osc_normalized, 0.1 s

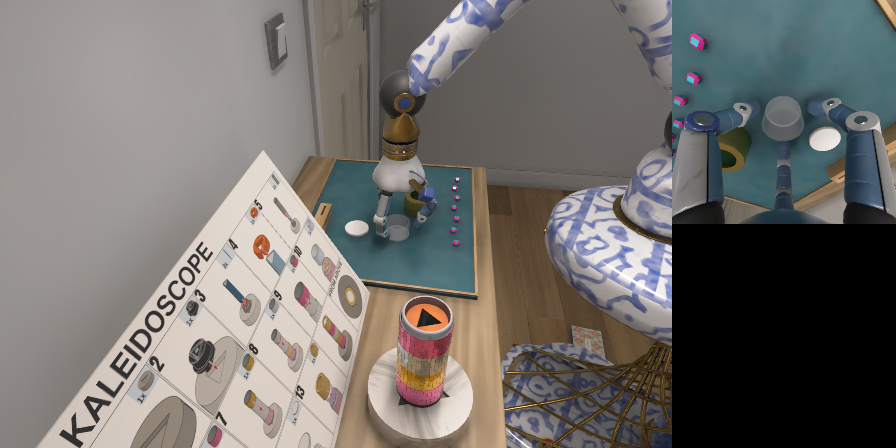R 467 217 859, 0 0 -100, 88 48 0, 62, tips 0 -39 147, 34 20 146, -34 19 147. Base. Camera 158 806 1364, 49 -63 -61, -81 -58 -5

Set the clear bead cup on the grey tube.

[0.000, 0.000, 0.000, 0.000, 0.000, 0.000, 0.12, 0.000, 0.000, 0.000, 0.000, 0.000, 0.000, 0.000, 0.000, 0.000, 0.000, 0.000, 0.000]
